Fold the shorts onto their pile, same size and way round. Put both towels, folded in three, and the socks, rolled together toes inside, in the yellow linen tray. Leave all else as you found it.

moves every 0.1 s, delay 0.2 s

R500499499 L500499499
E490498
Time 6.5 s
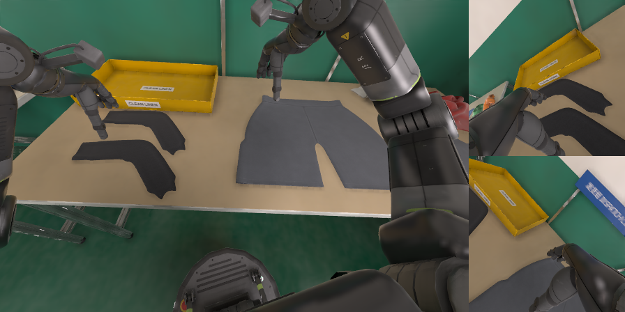C554 R527558355500600500475500597096t515488623i521606624m504606625r487607622l472604602e596553311 L424570328500600500525500403096t515512623i521394624m504394625r487393622l472396602e391577265 E485544

E465492
E432484
E400477
E382473
E381473
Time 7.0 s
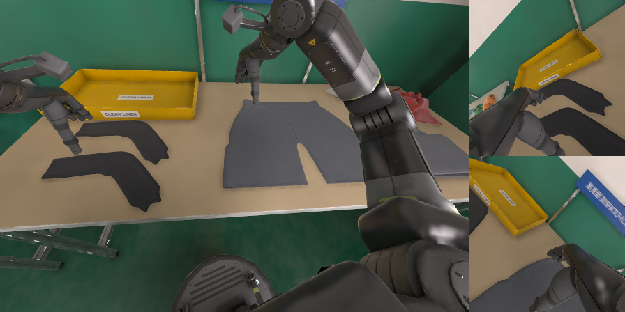C551 R507559357500600500460500592096t515488623i521606624m504606625r487607622l472604602e582553325 L410571315500600500540500408096t515512623i521394624m504394625r487393622l472396602e387578248 E476542

E401478
E435485
hold
hold
hold
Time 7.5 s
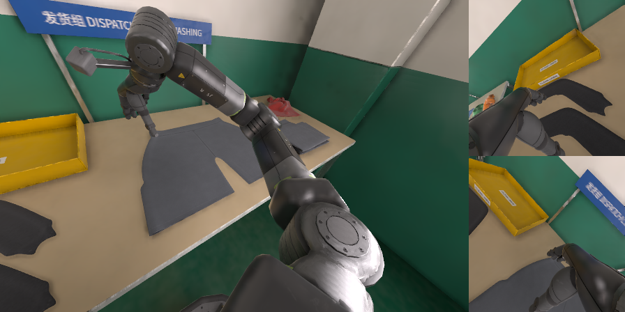C541 R444562343500600500420500560096t515488623i521606624m504606625r487607622l472604602e526557351 L380574258500600500580500440096t515512623i521394624m504394625r487393622l472396602e393581188 E447535

hold
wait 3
B501501496
B502504489
B503507479
B504510470
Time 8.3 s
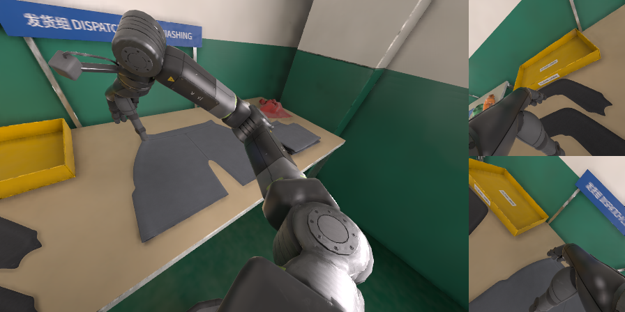C540 R441563341500600500418500558096t515488623i521606624m504606625r487607622l472604602e522557352 L379574255500600500582500442096t515512623i521394624m504394625r487393622l472396602e394581185 E445535

B506513461
B508516453
B510518445
B511520438
B511522432
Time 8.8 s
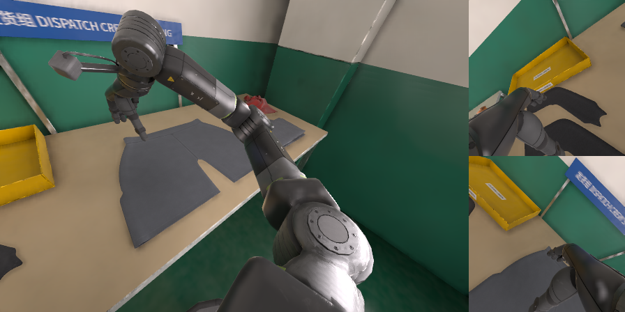C540 R441563341500600500418500558096t515488623i521606624m504606625r487607622l472604602e524557351 L379574255500600500582500442096t515512623i521394624m504394625r487393622l472396602e393581187 E445535

B512524426
B513525422
B515527417
B515528415
B516528413
